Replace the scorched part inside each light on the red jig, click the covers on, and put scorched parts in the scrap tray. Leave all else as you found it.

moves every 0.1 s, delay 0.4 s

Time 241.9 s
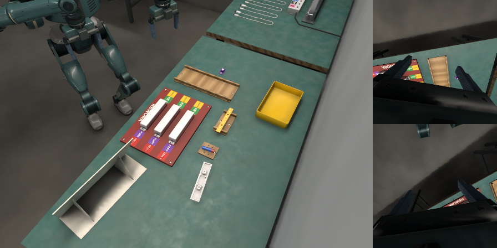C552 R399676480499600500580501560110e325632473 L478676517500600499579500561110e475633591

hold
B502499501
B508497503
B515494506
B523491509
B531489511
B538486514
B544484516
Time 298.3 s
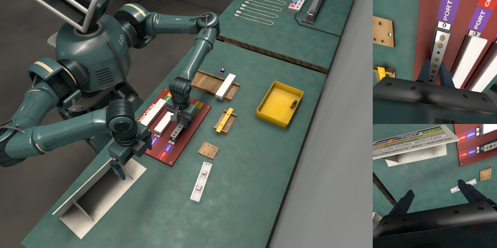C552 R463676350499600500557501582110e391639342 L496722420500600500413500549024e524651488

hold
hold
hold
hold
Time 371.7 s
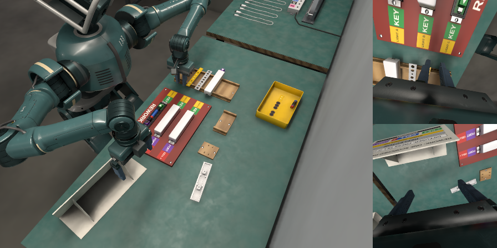C552 R463676350499600500557501582110e391639343 L494715473501600501413500550023e520648541

L469503457e493497436
L470502459e489500443
L472501462e486501450
L479502472e488501464
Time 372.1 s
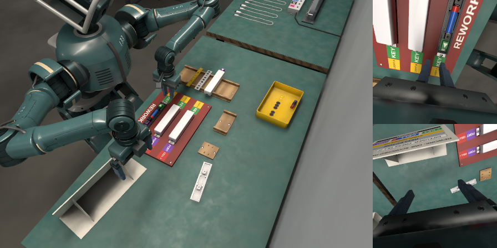C552 R463676350499600500557501582110e391639343 L482716456501600501413500550023e525643510

L487501482
L494500491
L498500497
hold
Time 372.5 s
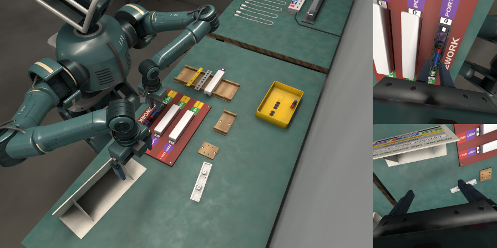C552 R463676350499600500557501582110e391639343 L467717437500600501413500549023e521643484

hold
hold
hold
L501500501
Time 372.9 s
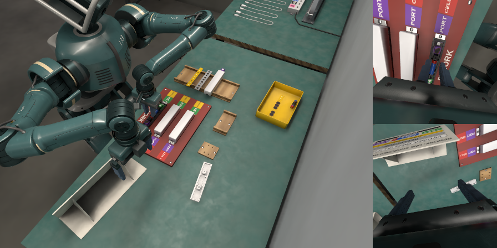C552 R463676350499600500557501582110e391639342 L463718432500600500413500549023e518643478

hold
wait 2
L496504493
L492509486
L491513484
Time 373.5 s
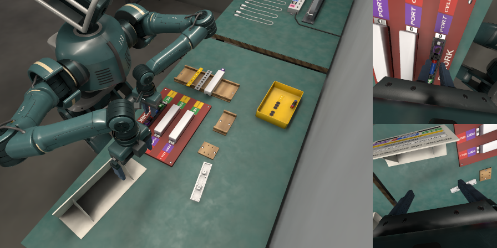C552 R463676350499600500557501582110e391639342 L463718432500600500413500549023e518643478

L493515486
L496513492
L498509497
L500504500
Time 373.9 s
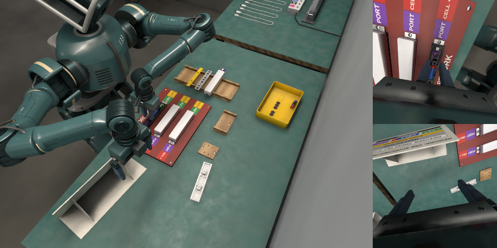C552 R463676350499600500557501582110e391639342 L461720429500600500413500549023e517644475

hold
hold
L500502500500500500486
hold
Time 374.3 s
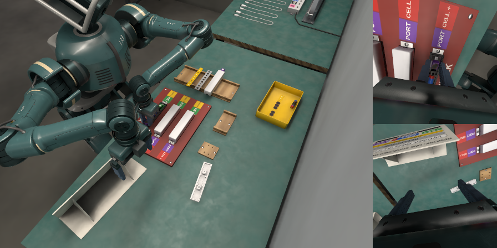C552 R463676350499600500557501582110e391639342 L459725425500600500413500549023e515648470

hold
hold
L500499500
L500495500500500500495
L501489500
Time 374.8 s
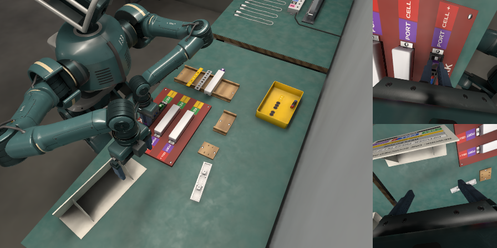C552 R463676350499600500557501582110e391639342 L459725425500600500413500550015e515648470

L502482501
L511479501499500499500
L526480503499500497500
L541485504498500496500
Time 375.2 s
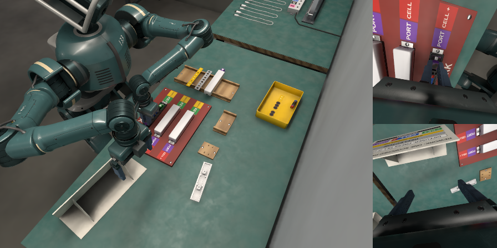C552 R463676350499600500557501582110e391639342 L459724425500600500413500549014e515647470

L551491506497501496500
L556497506497501496500
L556499506498500495500e510499536
L556500506498500495500e508499535
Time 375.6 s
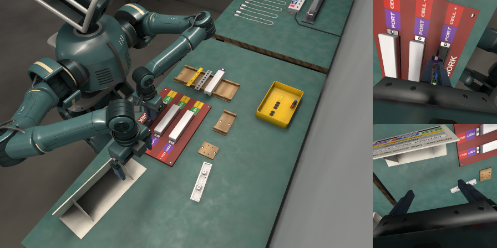C552 R463676350499600500557501582110e391639342 L465716426502600499413503549014e517643476

L557500506497501495500
L557500506497501495500
L556500507497500495500
L556500506497500495500
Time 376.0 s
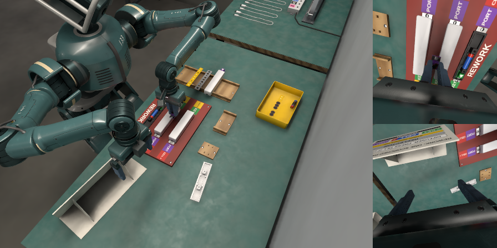C552 R463676350499600500557501582110e391639342 L488714428508600495414510550014e523642493

L557500506498500495500
L557500506498501495500
L556500506497501494500e500503515
L557500506497500494500e500504512
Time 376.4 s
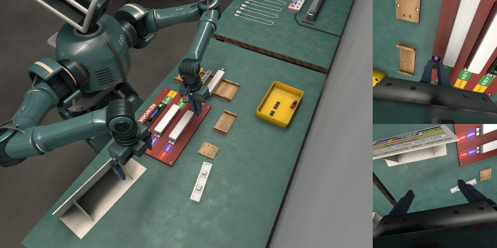C552 R463676350499600500557501582110e391639342 L516713431516598489415519550014e526644507

L557499506497500495500e500505509
L556500506497501495500e500505507
L556499506497501495500
L556499506497500495500
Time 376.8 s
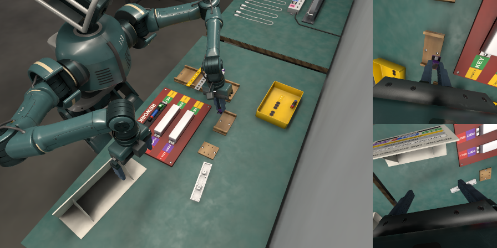C552 R463676350499600500557501582110e391639342 L541713434523596486418527550014e526647515

L556500506497500495500
L556500505497501495500
L556501505497501495500
L553505505497501495500
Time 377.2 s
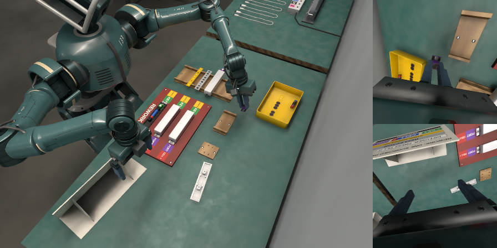C552 R463676350499600500557501582110e391639342 L566713437529594482420535549014e526649517

L547511504497500495500
L533518502498500496500
L516525500
L505523499499500499500
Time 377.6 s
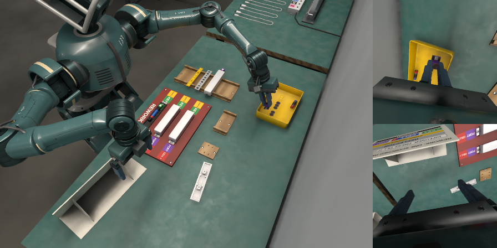C552 R463676350499600500557501582110e391639342 L590713440535591478423542549014e527654513

L501516498
L500509499
hold
L499501500
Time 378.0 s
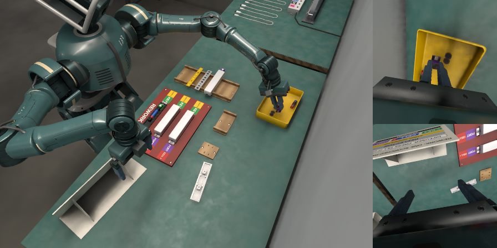C552 R463676350499600500557501582110e391639342 L602722441539589475425546548014e528661506

hold
hold
L500498500500500500520
L500496500
